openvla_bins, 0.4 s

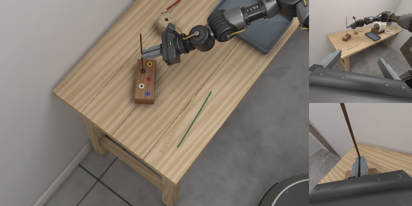R -31 -168 1777, -90 21 38, -4 -91 42, 3. L 291 340 1351, -17 -70 69, 99 -11 12, 110. Camera 1751, -2 -38 -92

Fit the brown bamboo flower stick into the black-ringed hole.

128 129 131 128 128 128 0 128 128 128 128 128 128 255
